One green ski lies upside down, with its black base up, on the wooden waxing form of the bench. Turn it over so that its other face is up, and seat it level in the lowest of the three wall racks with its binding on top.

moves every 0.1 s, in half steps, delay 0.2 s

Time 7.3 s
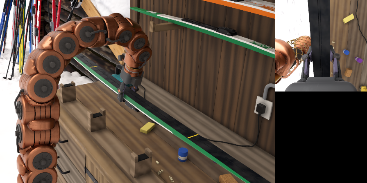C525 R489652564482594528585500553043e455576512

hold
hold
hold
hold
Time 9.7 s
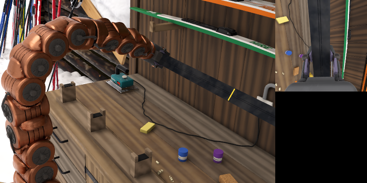C525 R524619583552547571542413526043e450574497

R541470522522500466500
R540470523522498466500
R541468522522498466500
R542468520523498465500
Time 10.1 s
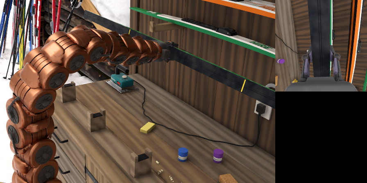C525 R535612588562517577515402510043e468585490

R541470522523498465500
R542476520523500467500e574592507
R542478520523502467500e556572527
R539478520523500465500e547554538
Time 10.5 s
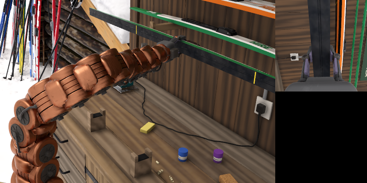C525 R543607592562493579493400497043e482598488

R536482521521498464500e541536548
R537484519520500465500e539530558
R535484523522500466500e540532564
R535486523522500466500
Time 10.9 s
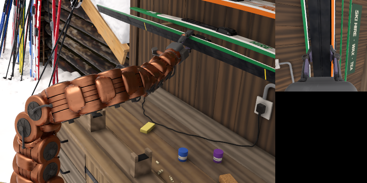C525 R552603596557466575469407481043e493610496

R532490521518498469500
R526494515515500474500
R515492510513502480500
R510498507509502489500
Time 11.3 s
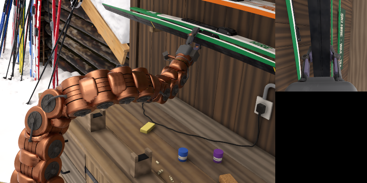C525 R560601601546443568449420468043e501618510

hold
R502496501
hold
hold
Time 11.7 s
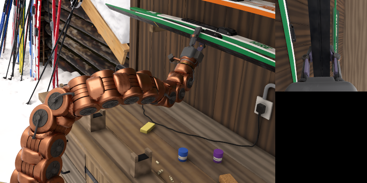C525 R563600603540434564442428462043e504622516

R510496507502500497500
R520494513504500493500
R535494523507502490500
R543488525509502489500
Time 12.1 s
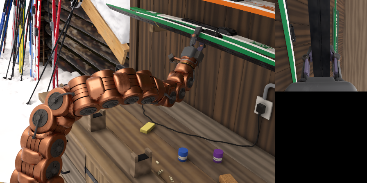C525 R563599603539434564441429462043e504623518

R547488530510502488500
R544488528510502488500
R542492527509502489500e524552573
R539494528508500491500e531550563
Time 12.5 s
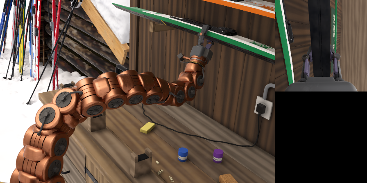C525 R574598609532427560434437459043e510633535

R540500523506500494500e531554551
R537504524503500495500e533560541
R536506521505500496500e538568534
R530520517e530566524
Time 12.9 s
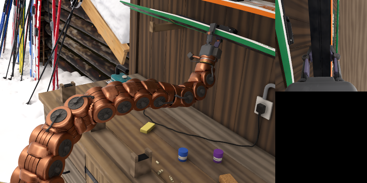C525 R581597615528422557430443456043e514642545

R518534512
R509526504
R509518501
R500506500
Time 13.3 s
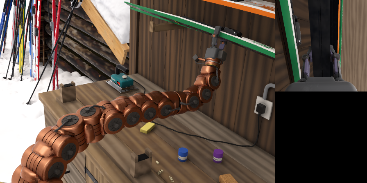C525 R587603619527421555429445455043e521658551

hold
R500496500
hold
R500496500502500501500
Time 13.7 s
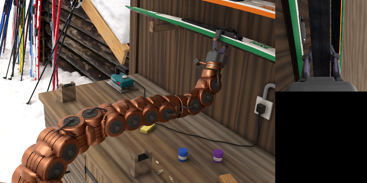C525 R588605619526421555429445455043e521658551

R497500501
R499506502
R500508500
R500508500
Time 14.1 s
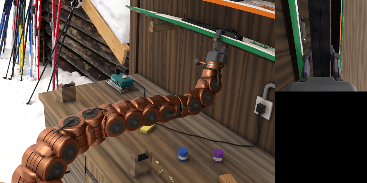C525 R588605619526421555429445456043e521659551

R498508499
R500510500
R502496501
R502496501
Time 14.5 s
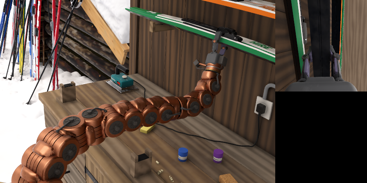C525 R588607619526421555429446456043e521660551

hold
hold
hold
hold
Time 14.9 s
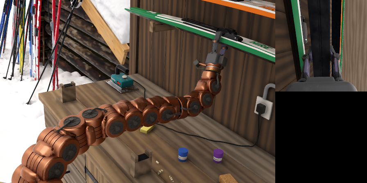C525 R588607619527421555429445455043e521660551

R498500499500500500532
hold
R500500500
hold
hold
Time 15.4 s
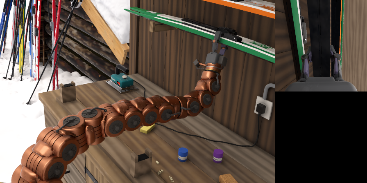C525 R588606618526421555429445455050e521659551

hold
hold
hold
R498504499
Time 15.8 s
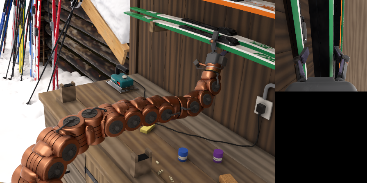C525 R588607619527421555429445455075e521659551

R495512497498500503500
R488520492496500507500e478462486
R483528486493500510500e471452474
R474536485492500512500
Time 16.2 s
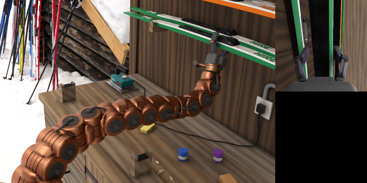C525 R587608618527421555430444455076e520657551

R468534479492500512500
R464528479491500513500
R459522476491500513500
R454518475489500514500
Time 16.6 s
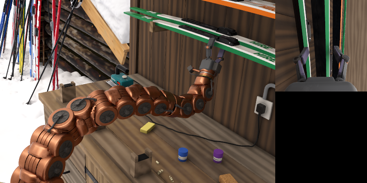C525 R582616614535428559436435459075e514643540

R450514470487498516500
R443510466489498517500
R447506471489498514500
R462500478492498509500
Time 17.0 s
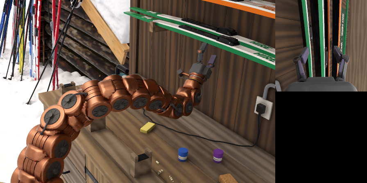C525 R573619609542435564443427464075e510634529

R481498485494500506500
R492500495
hold
hold
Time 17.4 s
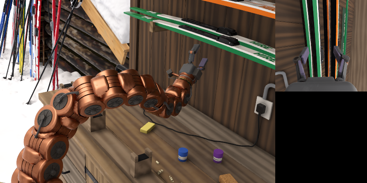C525 R564620604547443567449420468075e506627519

hold
hold
hold
hold
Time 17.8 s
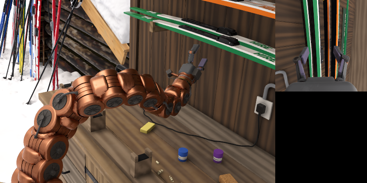C525 R564620604547443568449420468075e506626518

hold
R500500500
hold
hold
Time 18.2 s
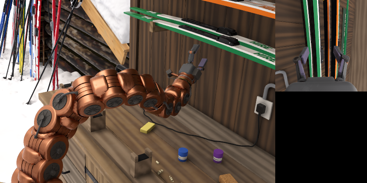C525 R564620604547443568449420468075e506626518

hold
hold
